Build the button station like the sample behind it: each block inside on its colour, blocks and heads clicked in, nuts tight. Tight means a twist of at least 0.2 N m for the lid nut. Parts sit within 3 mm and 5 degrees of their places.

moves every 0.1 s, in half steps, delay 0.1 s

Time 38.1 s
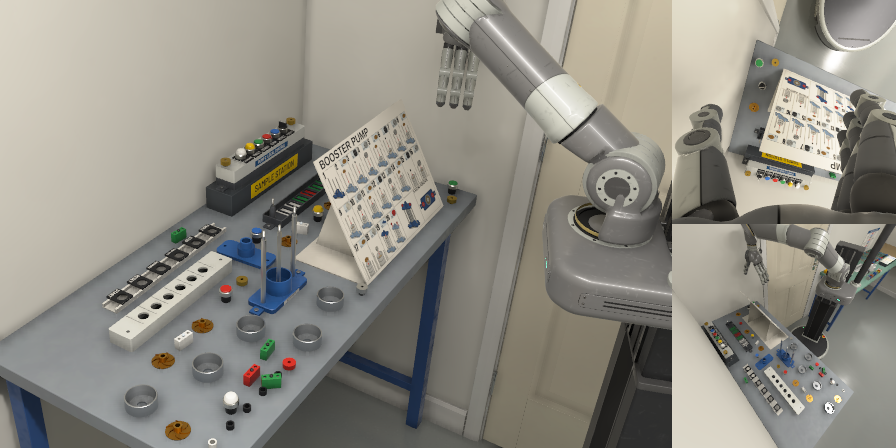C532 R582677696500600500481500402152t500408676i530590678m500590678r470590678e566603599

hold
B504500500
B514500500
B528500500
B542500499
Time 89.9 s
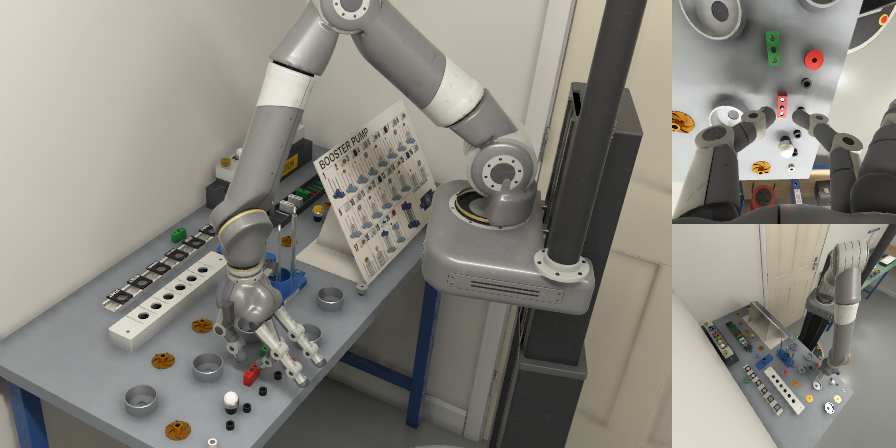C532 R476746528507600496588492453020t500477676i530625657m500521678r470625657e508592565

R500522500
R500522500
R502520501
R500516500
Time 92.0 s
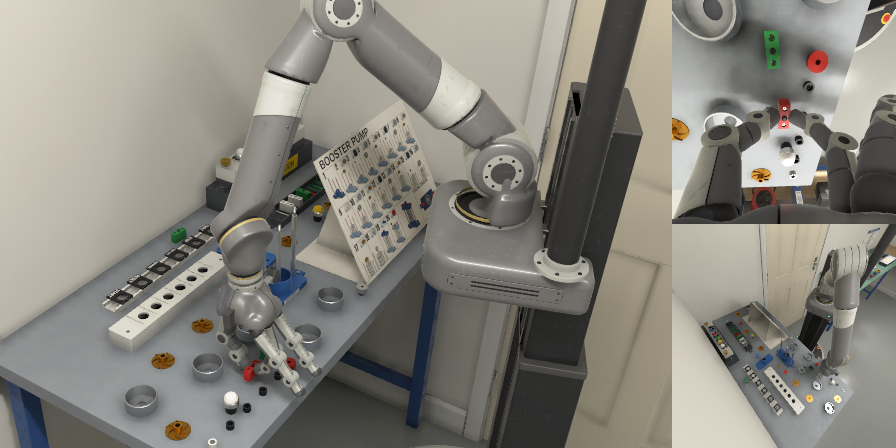C532 R476749529507600496587492452009t500483676i530613666m500515678r470616664e506595564

R470464577498528499500m500489496r500492505
R460472601498536499500i500501499r500492505
R456476614501542498500r500492505e520490557
R456476616500544500500r500492504
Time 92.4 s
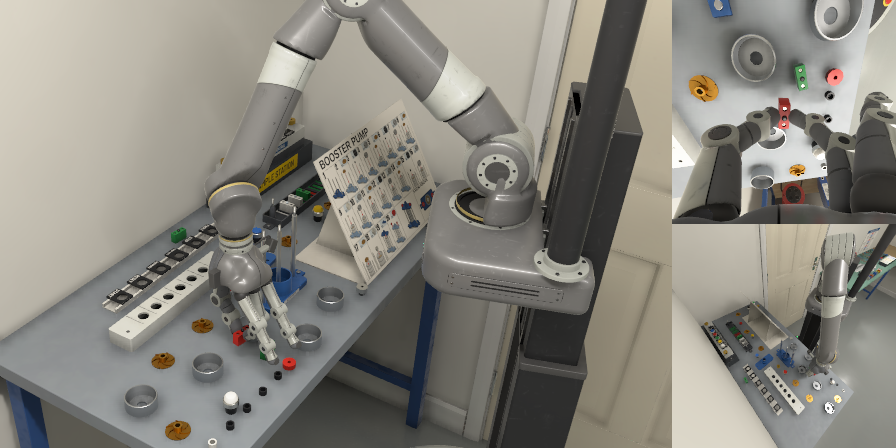C532 R469742547506600494574492433009t500483676i530605672m500516678r470606671e511590575

R459478617500544500500
R462484622500546500500
R466490623500546500500i500505497r500495502
R470494625502546501500
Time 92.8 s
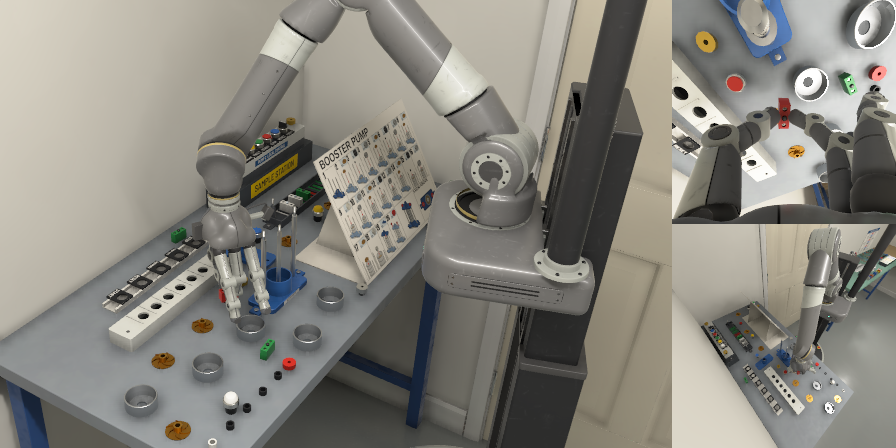C532 R460737573504600492547491412009t500483676i530603674m500516678r470599674e515589587

R476494624502548501500
R482494626500548500500
R488492626500548500500
R498492627502550501500
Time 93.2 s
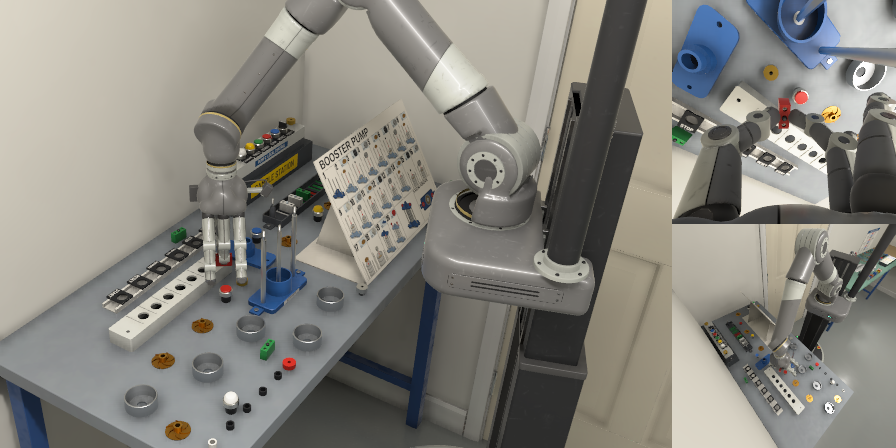C532 R455736600501600491512491401009t500483676i530607671m500516678r470595676e518592598

R507492626502550501500
R515492626502550501500
R524494627500550500500
R533494623500548500500e518508535
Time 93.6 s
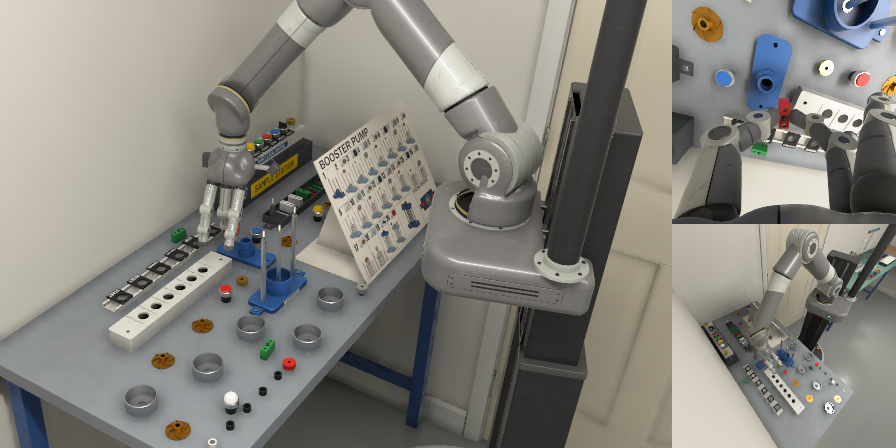C532 R457734628498600492474492404009t500483676i530608671m500516678r470595676e521594608

R540492619502538501500
R546492615502524501500
R554494615500512500500
R559494615
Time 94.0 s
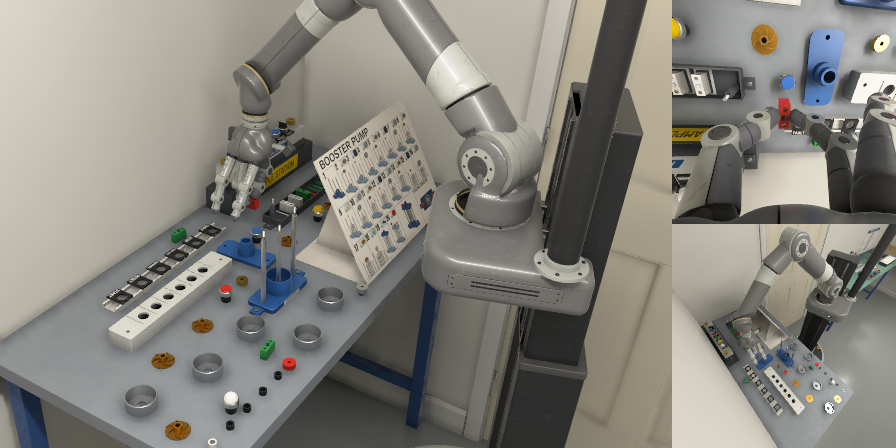C532 R466733655496600493451492413009t500483676i530608671m500516678r470595676e527596616

R564498612502500501500
R565506606
R570516605
R572522604
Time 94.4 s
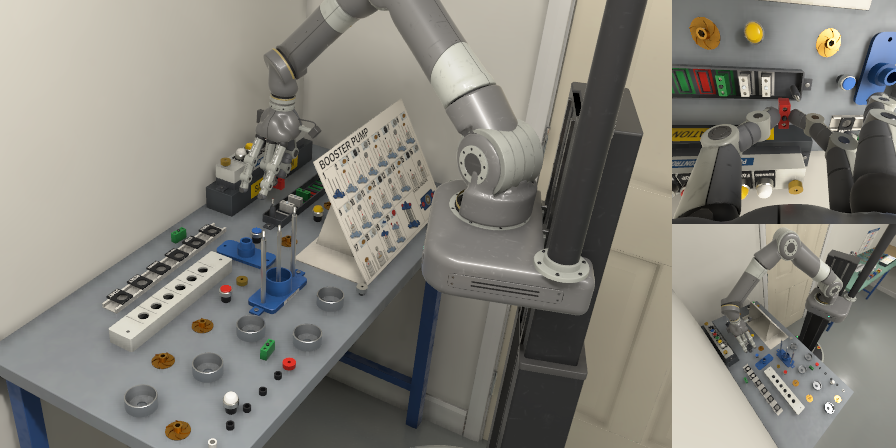C532 R480733679496600493450492414009t500483676i530608671m500516678r470595676e535600628

R570526597
R565530587
R552538569
R535548549
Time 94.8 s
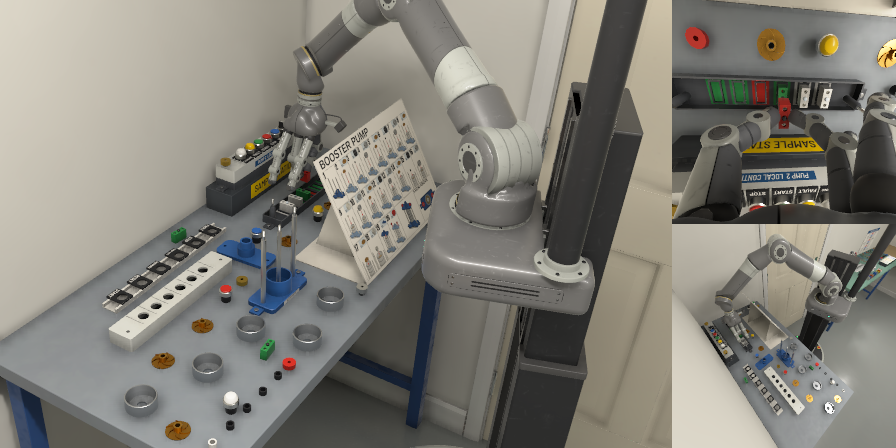C532 R495740699496600493450492414009t500483676i530608671m500516678r470595676e542609639

R519548527
R508536509
R502522501
R500512500
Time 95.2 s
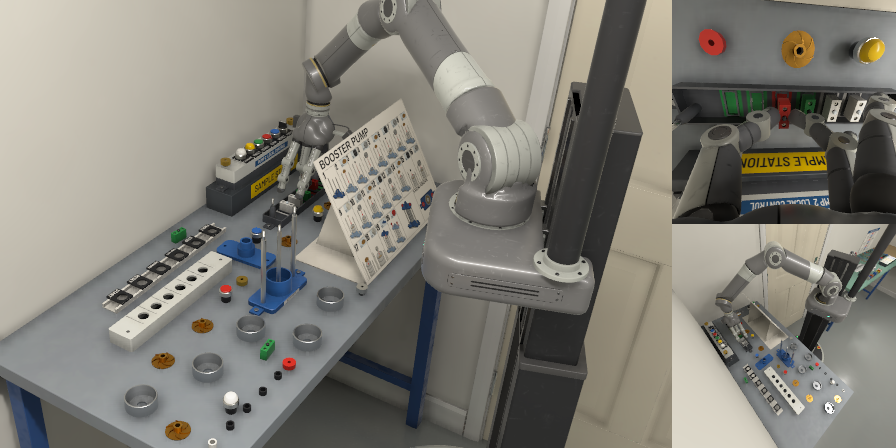C532 R499749705496600493450492414009t500483676i530608671m500516678r470595676e544618644

R500506500
hold
hold
hold
hold
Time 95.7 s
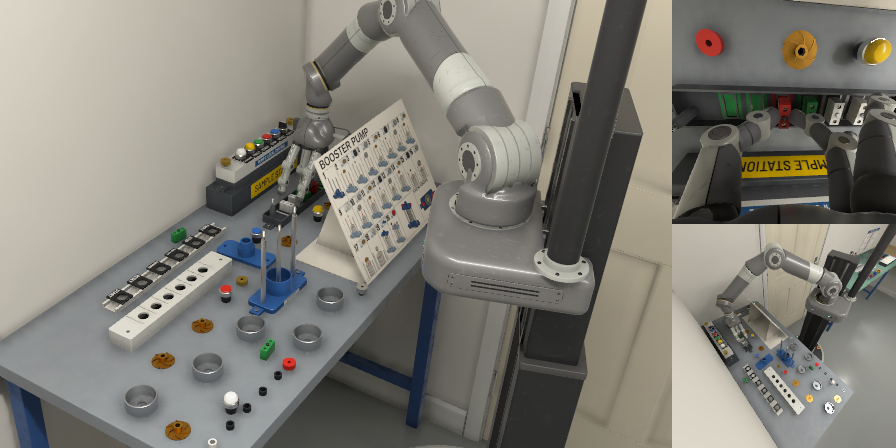C532 R499750705496600493450492414009t500483676i530608671m500516678r470595676e544619645

R499502502498500499500
R499504502496498499500
R500506500
R500506500
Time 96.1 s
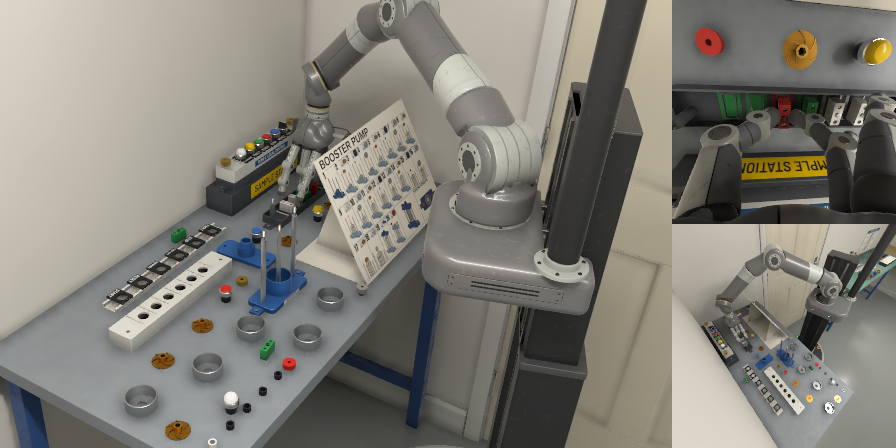C532 R499751705496600492451491413009t500483676i530608671m500516678r470595676e543620645

R501506498
R500508500
hold
hold
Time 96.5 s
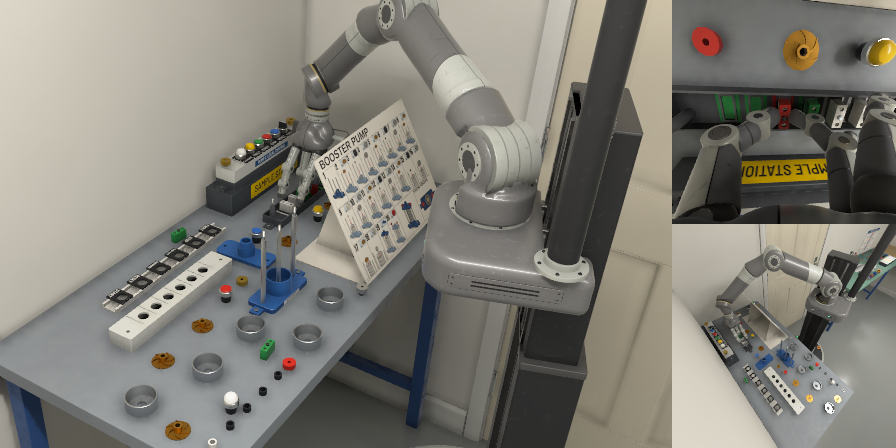C532 R499752705496600492451491413009t500483676i530608671m500515677r470595676e543621646

hold
R500500500t500506498m500492497
R500498500t500502499m500497499
Rt500499500m500501500
Rt500498500m500502500
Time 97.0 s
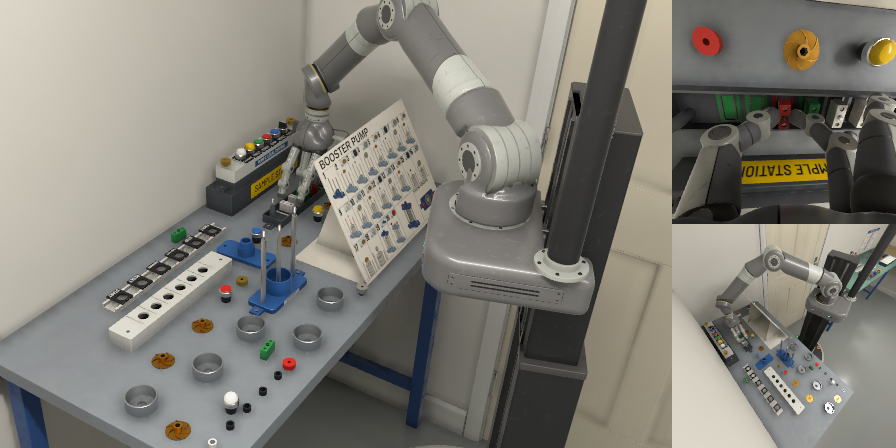C532 R499752705496600492451491413010t500483676i530608671m500516678r470595676e543621646

R500498500t500497500m500503500
R500496500t500496500m500503500
R500490500m500503500
R501484498t500497500i500506496r500511494
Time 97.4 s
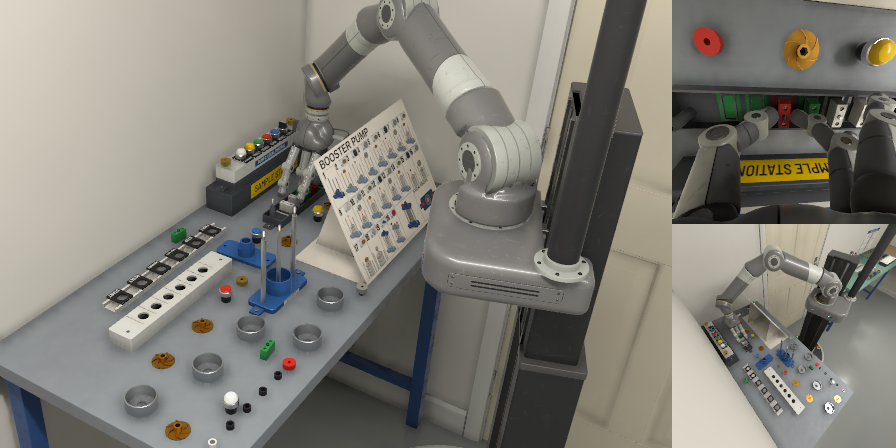C532 R499752705496600492451491413016t500480676i530608671m500519678r470595676e543621646

R501478498i500511491r500517491
R501476498r500517490
R500484500i500506495r500515490
Ri500506495r500513490
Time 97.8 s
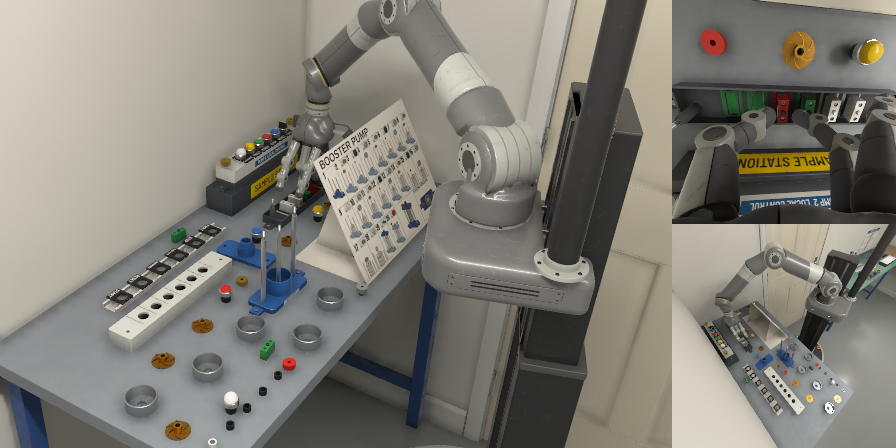C532 R499747705496600492451491413020t500477676i530613667m500521678r470610668e544618644

Ri500513489r500510492
Rr500507495
Rt500504500i500510492m500497500r500504497
R500498500t500505500m500496500
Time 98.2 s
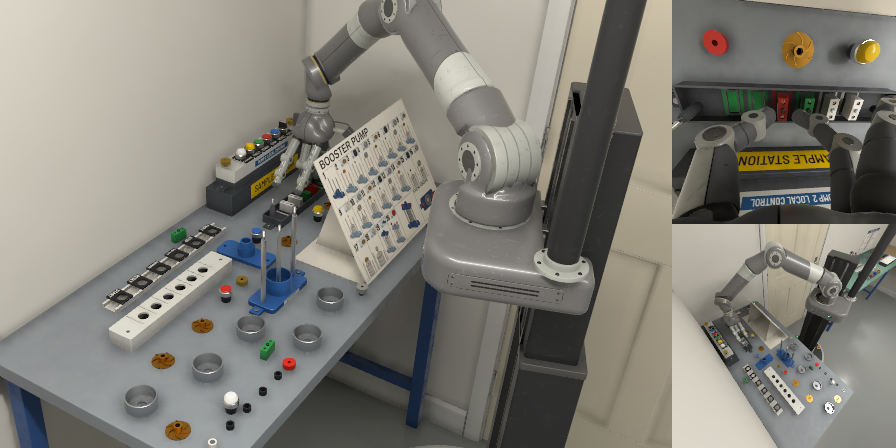C532 R499747705496600492451491413020t500477676i530620662m500521678r470623658e544618644

Rt500505500m500496500
R498498499502500501500t500505500m500496500
R499500497t500505500m500496500
R499502497t500505500m500496500
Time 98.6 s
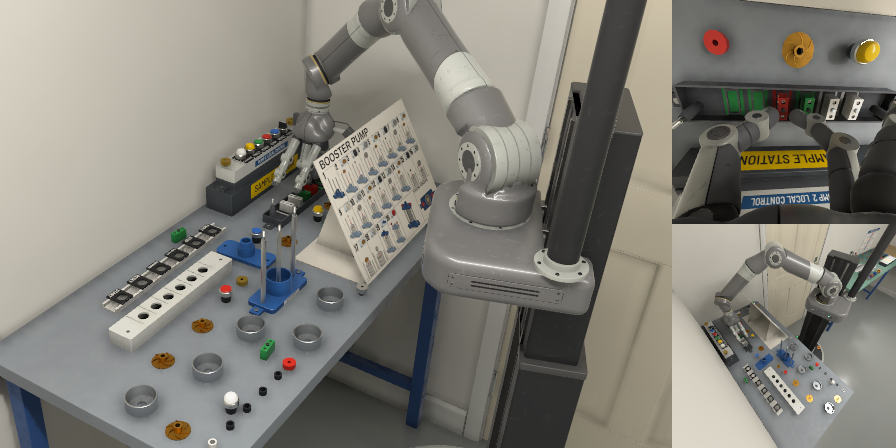C532 R499746705496600492451491413011t500482676i530624657m500517678r470625657e544617644

R501504498t500505500m500496500
Rt500505500m500496500
R501504498t500505500m500496500
R501510498m500495500
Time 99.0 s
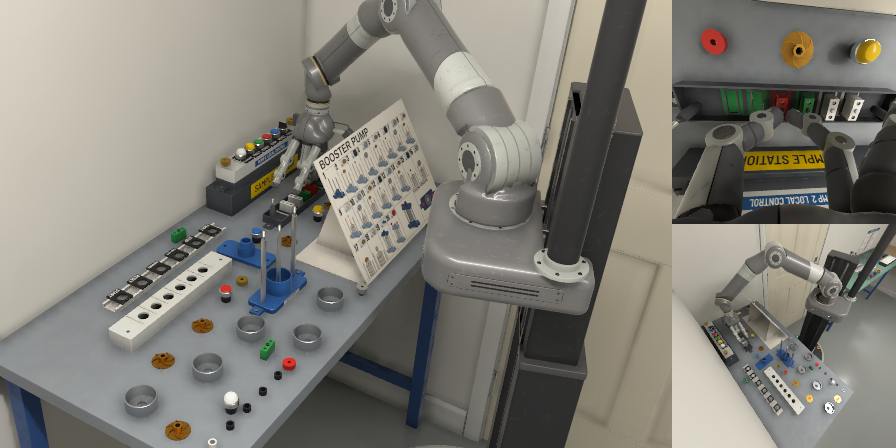C532 R499747704496600493451492413001t500488676i530625657m500512678r470625657e544617644

R500516500t500503498m500495498
R500514500t500514493i500497503m500478489r500496503
R501512498t500510496i500495504m500484493r500494505
R501514498t500504499m500492497r500494505
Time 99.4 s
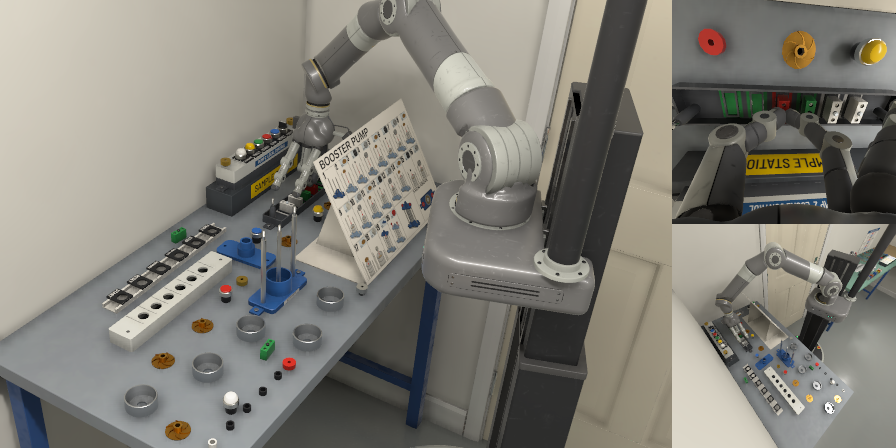C532 R499749705496600493451492413000t500492674i530624658m500509677r470624658e544619645

R501518498t500501500m500493497r500495504
R501522498500500500500t500502500i500497502r500497502
R501524496r500499501
hold
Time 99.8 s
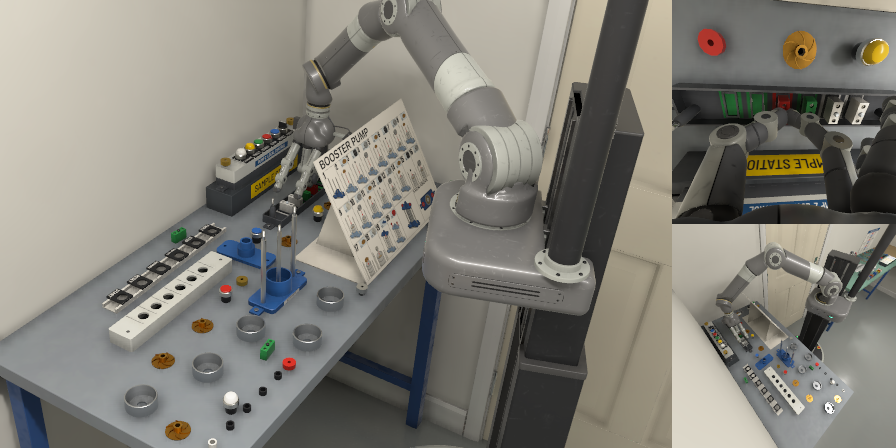C532 R499749705496600493451492413000t500493674i530619662m500510677r470617663e544619645

hold
R497516495t500501500m500496499
R497508495t500500499m500499500
R497498495t500498500m500502500
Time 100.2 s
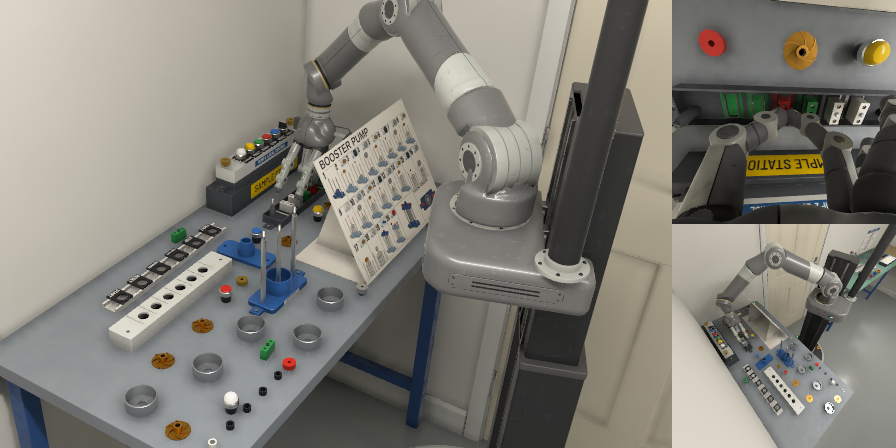C532 R499749705496600493451492413000t500493674i530617663m500510677r470617663e544619645

R498484493t500497500m500503500
R497472489500502500500t500496500m500505500
R496464480500508500500t500490501i500502498m500508500r500502498
R491464455500518500500t500488501i500505496m500508500r500504496e487450467
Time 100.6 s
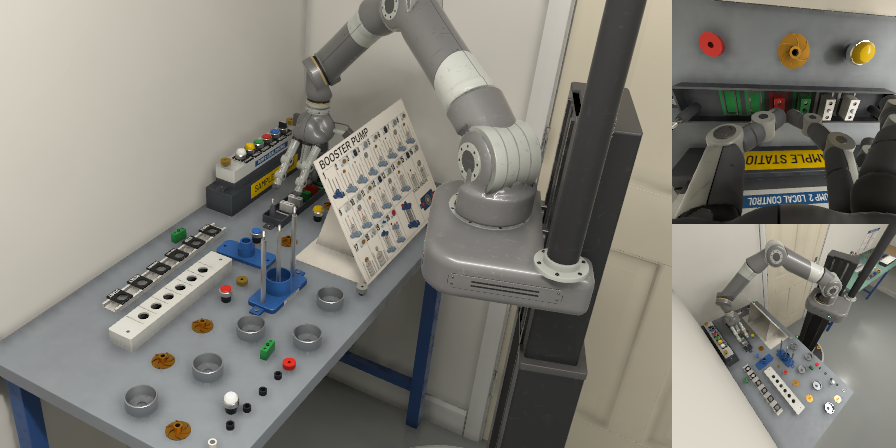C532 R499745703496600493450492414000t500490674i530617663m500513677r470617663e544616643

R484468430500530500500t500489501i500506495r500506495e481438454
R473472406500538500500t500493501i500505496
R465474391498544499500r500504497
R455476388498546499500i500502499
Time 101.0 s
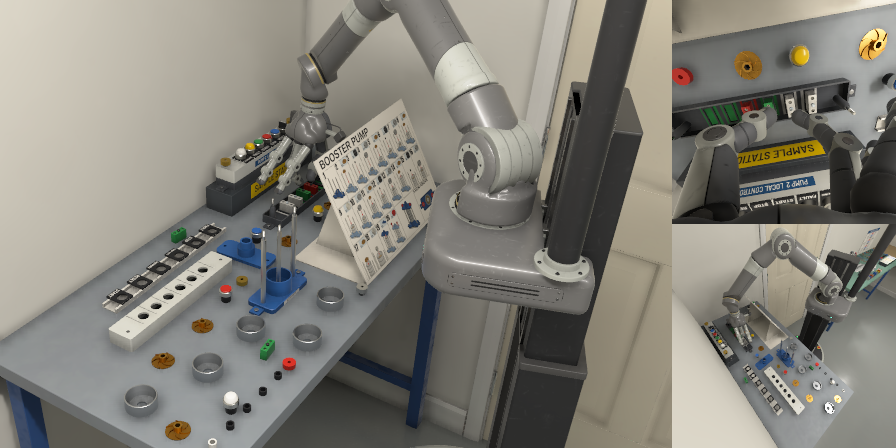C532 R494739686494600495430492429019t500478675i530623658m500520678r470624658e541603634

R449474388498546499500
R446476389499546497500
R444476390500546500500
R440476391500546500500
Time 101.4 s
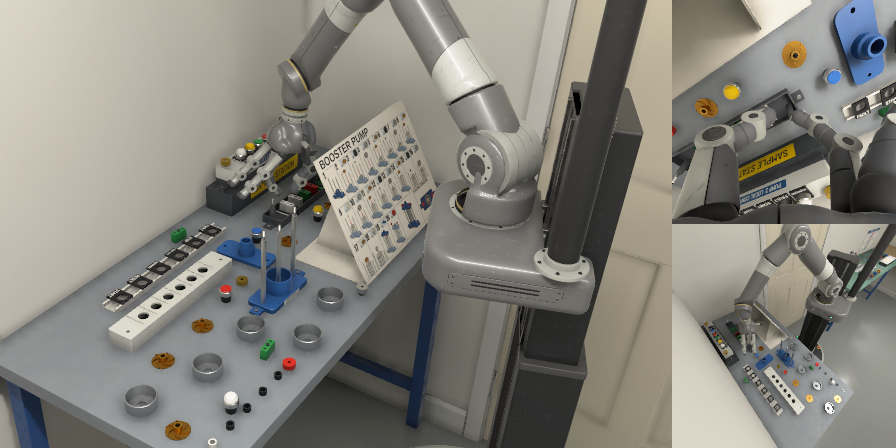C532 R483733662493600497410492458019t500477676i530625657m500520678r470625657e534591618

R439476393498546499500
R436476394498546499500
R439476393498544499500
R442476390500544500500
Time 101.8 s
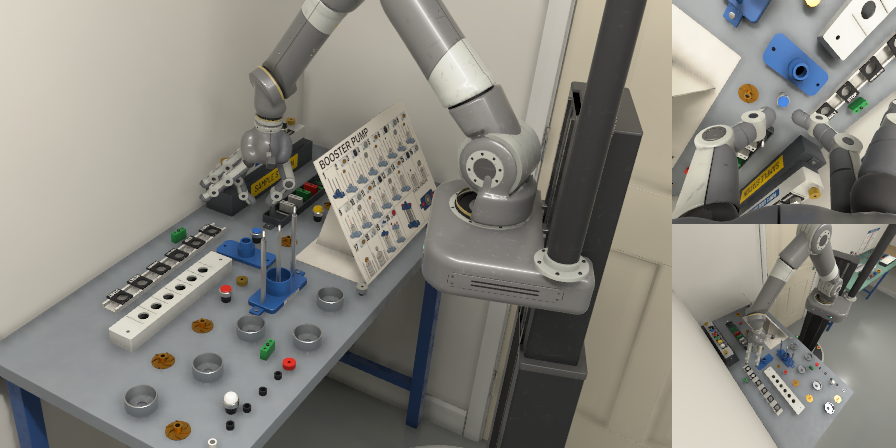C532 R469728638492600500401492492019t500477676i530624657m500520678r470625657e526585600

R446476389500546500500
R451476387500548500500
R460476385498544499500
R474474381498532499500
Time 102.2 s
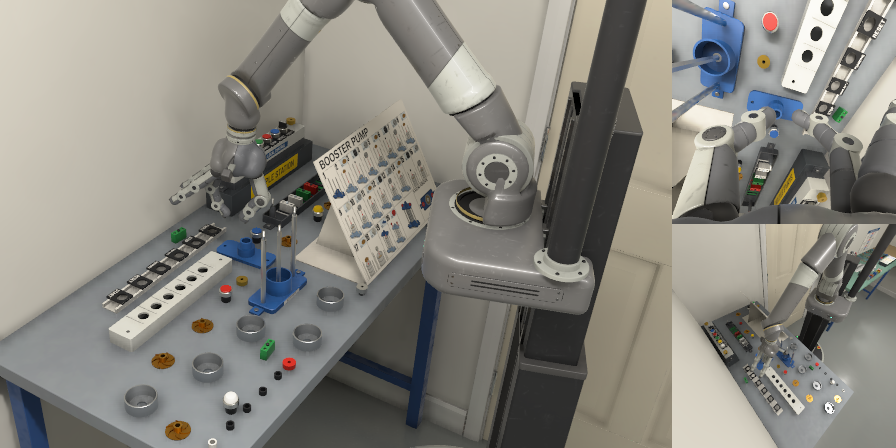C532 R458723613492600503404492527019t500477676i530624657m500520678r470625657e521581580

R489478381500518500500
R505498382
R521522385500502500500e508496440
R533544393e502502446
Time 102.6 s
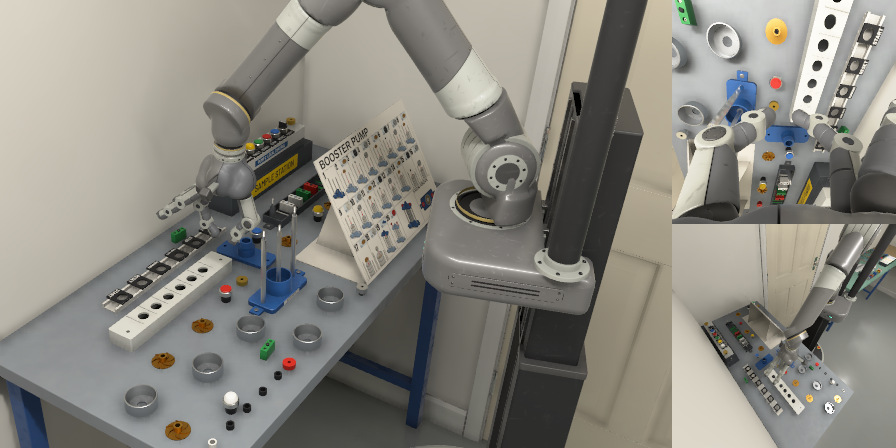C532 R457720587493600503408492539020t500477676i530624657m500520678r470625657e524578564

R543556400e495508455
R552560407
R558558409
R560554416
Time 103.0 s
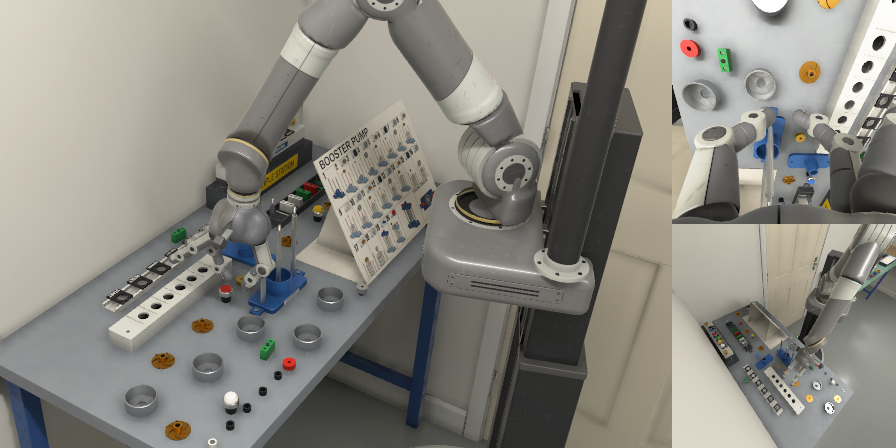C532 R467732566493600504408492539020t500477676i530624657m500520678r470625657e523579552

R559548426
R550538440
R541532454
R529528467
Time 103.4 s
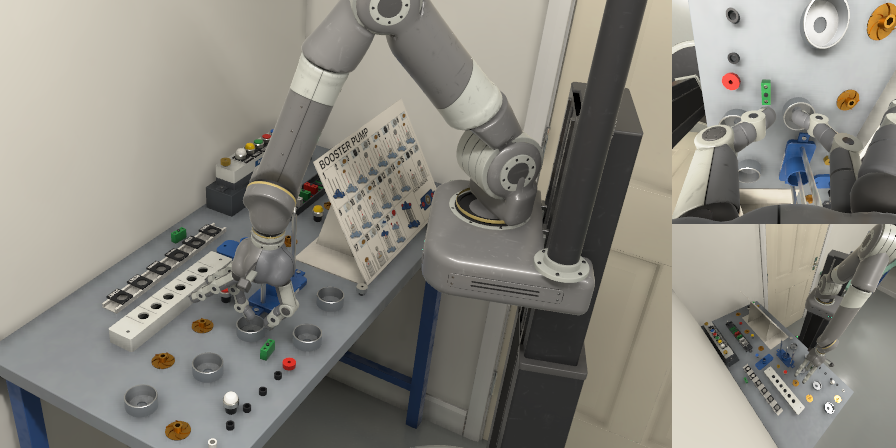C532 R479742551493600504408492539020t500477676i530624657m500520678r470625657e522582543

R517522480
R509512492
hold
R500500500
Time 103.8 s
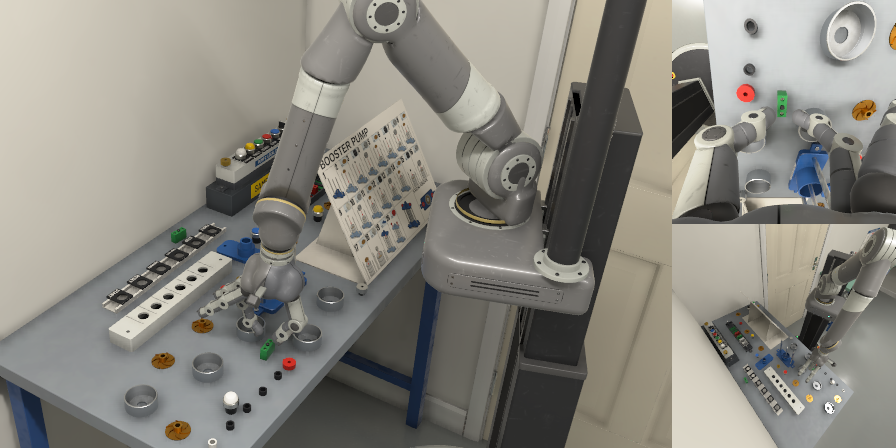C532 R482746547493600504408492539020t500477676i530624657m500520678r470625657e520584541

hold
hold
R500506500
R498514499500498500500
R498522499
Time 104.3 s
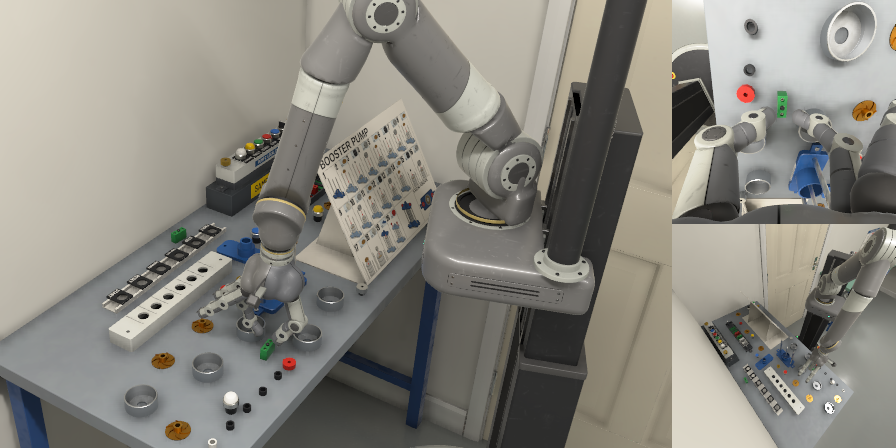C532 R482747547493600503408492539020t500477676i530624657m500520678r470625657e520584541

R500524500
R500522500
R500516500
R500510500
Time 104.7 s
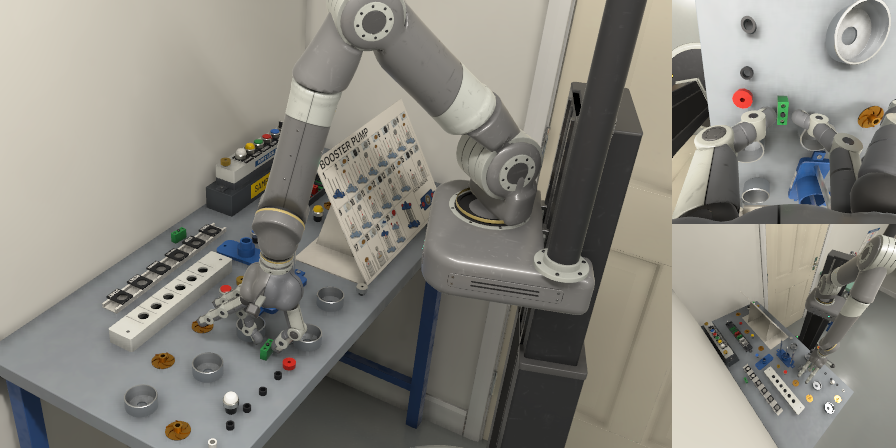C532 R482752547493600503408492538020t500477676i530624657m500520678r470625657e516588541

R500506500
hold
hold
hold
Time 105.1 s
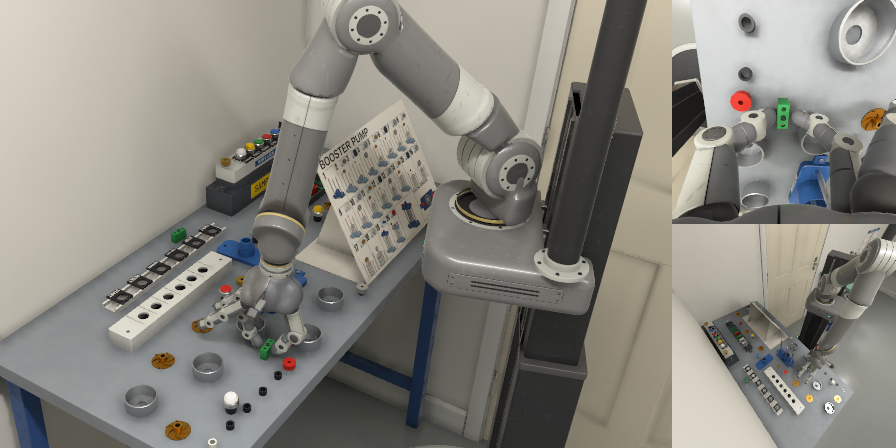C532 R482753547493600503408492538020t500477676i530624657m500520678r470625657e514589542

Rt500504500m500496500
hold
Rt500504500
Rt500504500m500496500
Rt500504500
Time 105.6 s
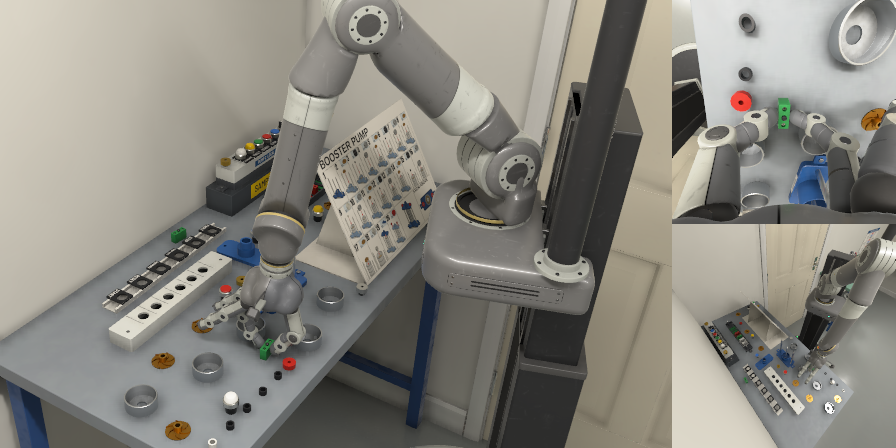C532 R482753547493600503408492538013t500481676i530624657m500517678r470625657e514589542

Rt500501500m500499500
Rt500502499i500499501m500495498r500499501
Rt500505497i500495504m500491496r500495504
Rt500507497i500491508m500489495r500491508
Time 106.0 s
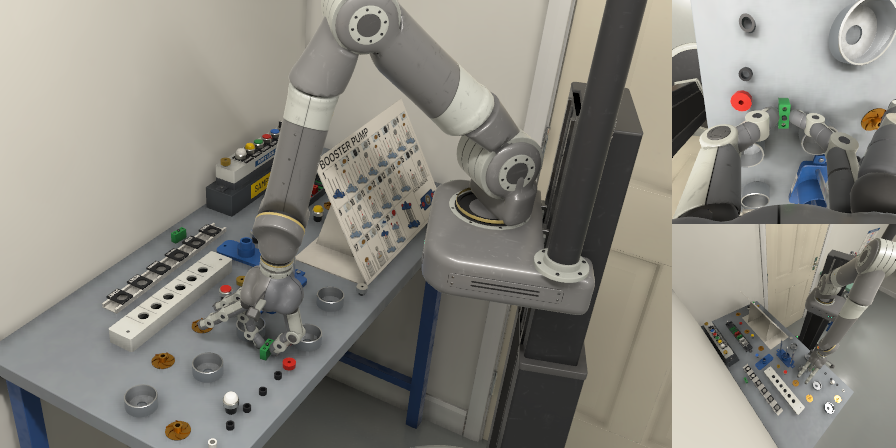C532 R482753547493600503408492538011t500482676i530624658m500516678r470624657e514589542

Rm500490496
R499490502t500507498i500492506r500492506
R497472501i500492506r500492506
R485456508i500492505r500492506
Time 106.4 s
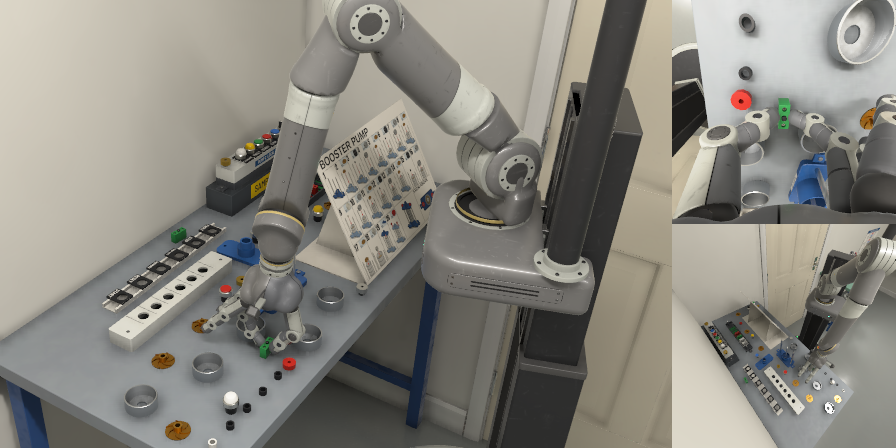C532 R482752547493600503408492538009t500483675i530614666m500515677r470614666e515589542

R461452524i500493505r500492505
R436452543r500496502
R421452566i500496502
R422448583i500501499r500496502
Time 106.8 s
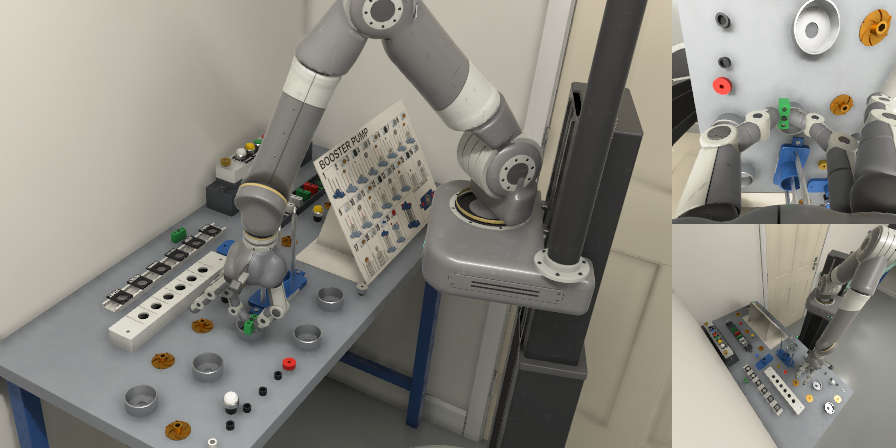C532 R472741553493600503408492538009t500483675i530607671m500515677r470606671e520584544

R436444593i500502499r500494503
R452440600i500498501r500493504
R464434604
R477442608i500498501r500496502
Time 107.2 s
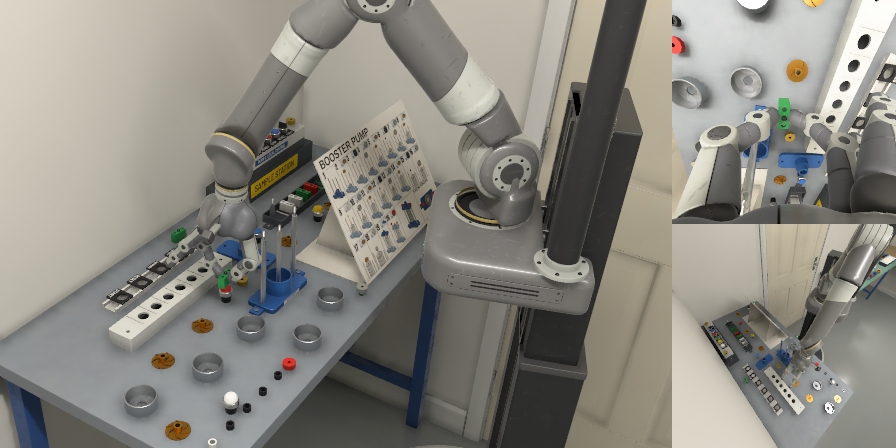C532 R459728574493600503408492538009t500483675i530605672m500515677r470600674e521581555

R487460615i500498501
R497482623
R507504626500498500500i500498501r500498501
R518518625500486500500e487518569
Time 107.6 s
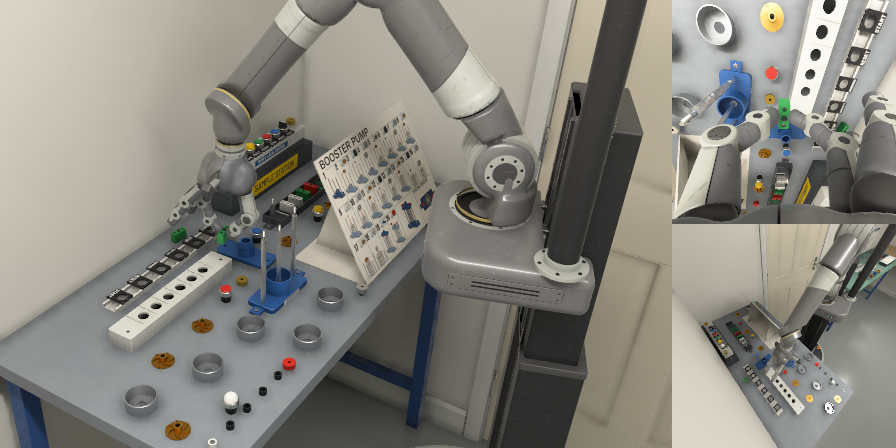C532 R456721600493600503408492538009t500483675i530602673m500515677r470597676e522579567

R525520623500470500500i500498501
R533518623502458501500
R539518623501454503500
R542518620499454502500
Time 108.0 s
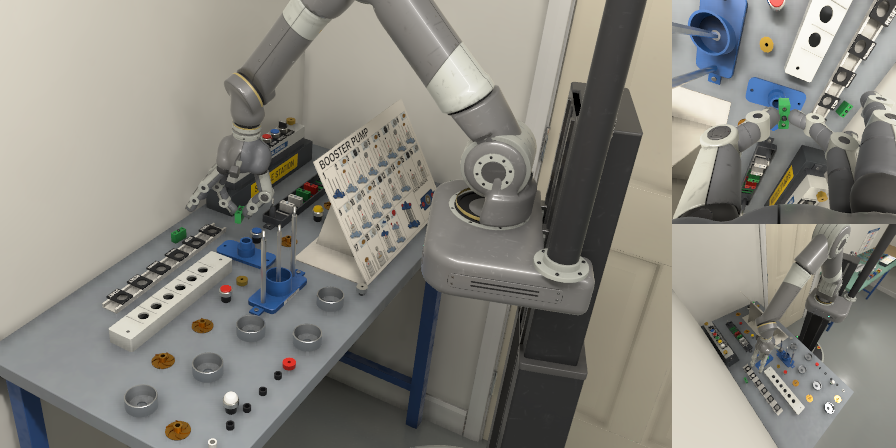C532 R462726627493600501401492514009t500483675i530601674m500515677r470596676e521583585

R547518619500454500500i500498501
R549518618502454501500
R552518615502454501500
R555516613502454501500
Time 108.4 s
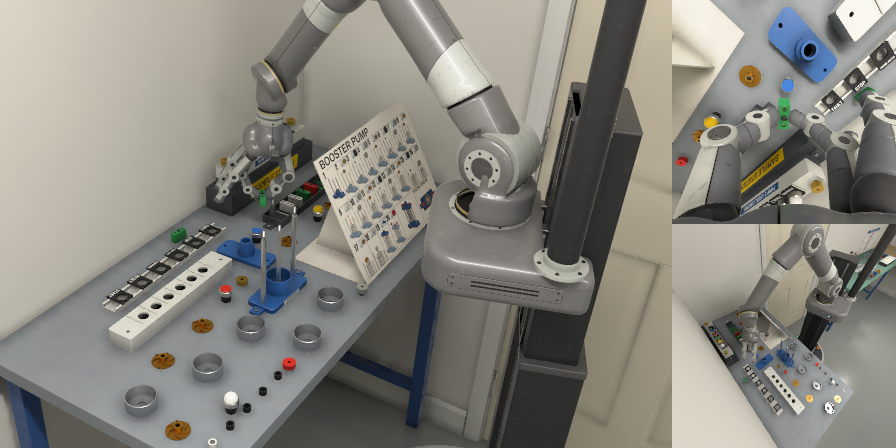C532 R473730653492600498403492479009t500483675i530599675m500515677r470596676e526588605

R557516614502454501500
R557518614500456500500
R559518615500456500500
R559518613502456501500
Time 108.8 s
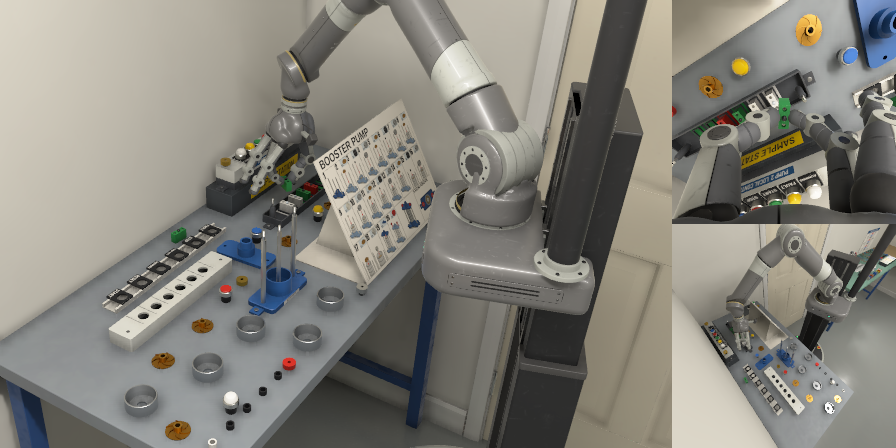C532 R485734678494600495416492447009t500483675i530599675m500515677r470596676e535596623

R560518611502454501500
R555520605502456501500e529560561
R553524600502460501500
R540536580502468501500
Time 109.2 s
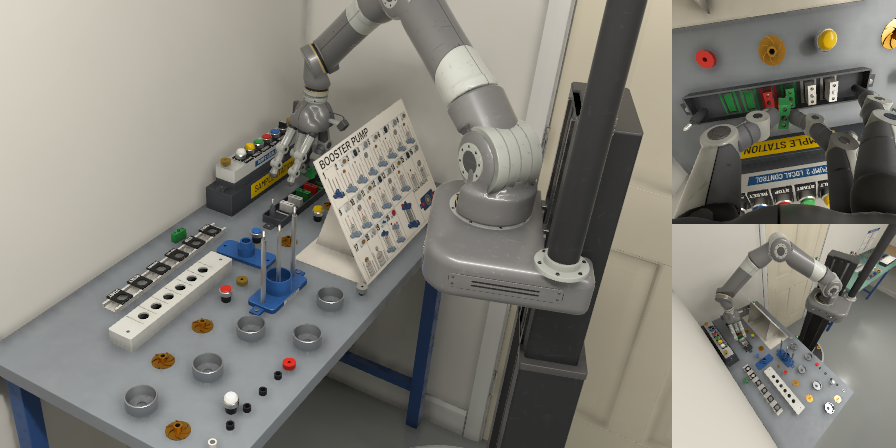C532 R498738702495600494438492422009t500483675i530599675m500515677r470596676e543608638

R526548552502480501500
R513550527502490501500
R505538510
R502522501
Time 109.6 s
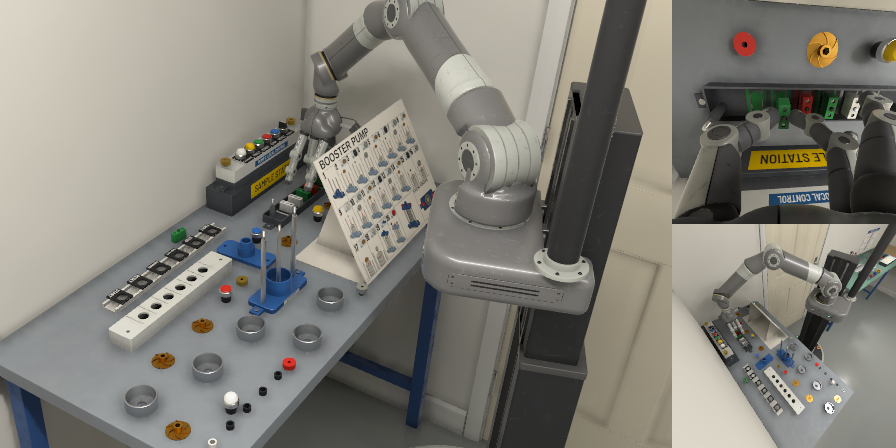C532 R503748713495600493450491414009t500483675i530599675m500515677r470596676e546621647

R500512500
hold
R500502500501498498500
hold
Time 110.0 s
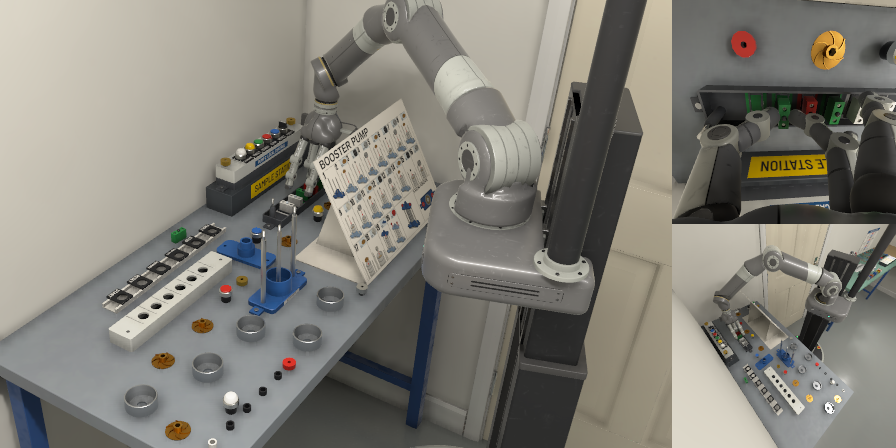C532 R503750713496600493450492414009t500483675i530599675m500515677r470596676e546623648

hold
hold
R500500500
R500502500498498499500
R500506500
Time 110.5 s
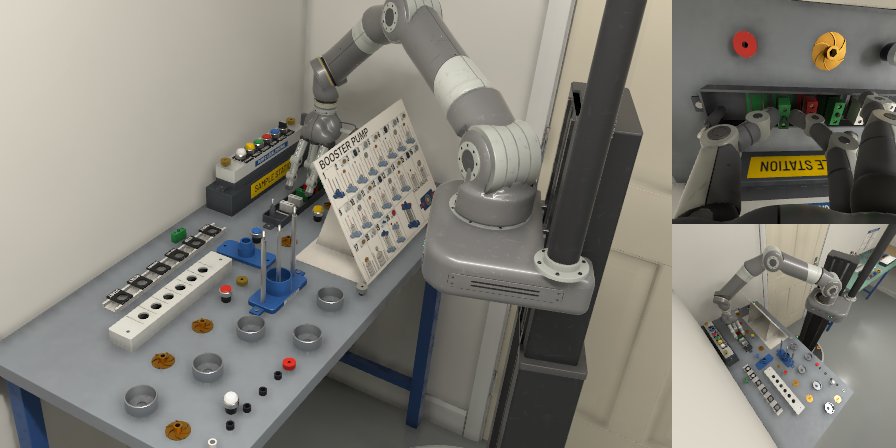C532 R503750713496600493450492414009t500483675i530599675m500515677r470596676e545623648

R500508500
R500506500
R500506500
hold
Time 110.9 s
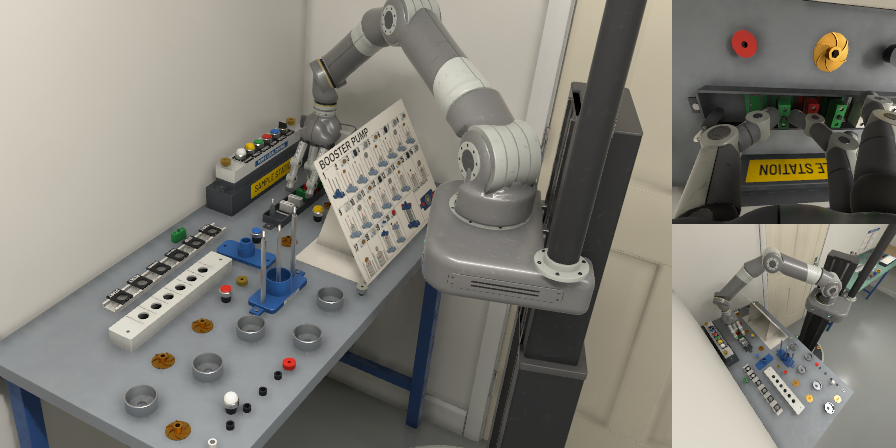C532 R503752713497600493451492413009t500483675i530599675m500515677r470596676e545625648

hold
hold
Rt500505498i500499500m500493498
R500498500t500502499m500498499
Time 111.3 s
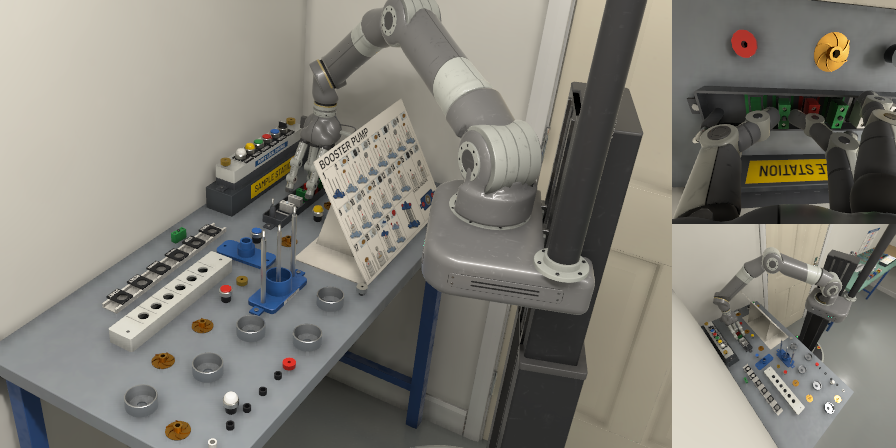C532 R503752713497600493451492413009t500483675i530599675m500515677r470596676e545625648

Rt500499500i500501500m500501500
Rt500498500i500501500m500502500
R500498500t500496500m500503500
R501496498
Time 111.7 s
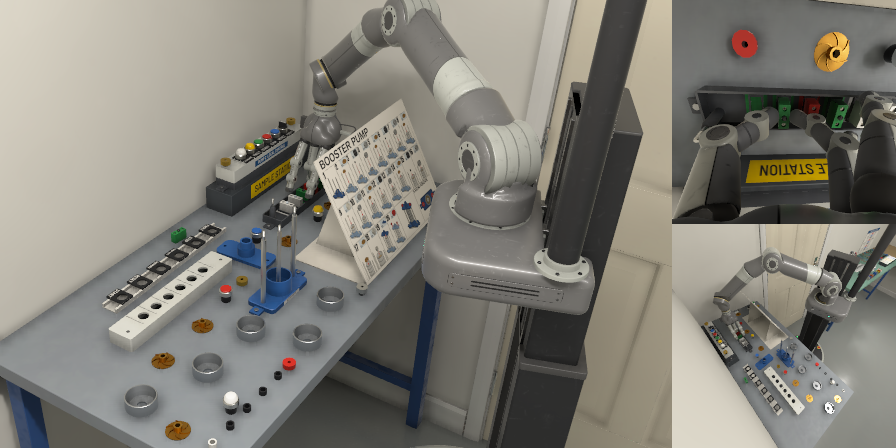C532 R503752713497600493451492413013t500481676i530599675m500517677r470596676e545625648

R501490498
R500484500m500502500
R500478500t500499500i500509494m500501500r500511494
R500476500t500499500i500517489r500517490
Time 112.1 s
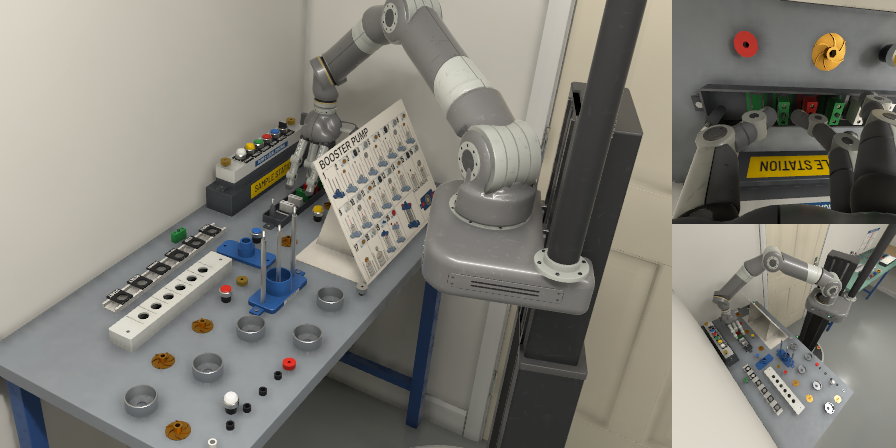C532 R504749713496600493451492413018t500478676i530599675m500519677r470596676e545624648

R500484500t500499500i500519487m500501500r500520487
R500494500t500499500i500516489r500516489
Ri500510492m500501501r500513490
Ri500506495
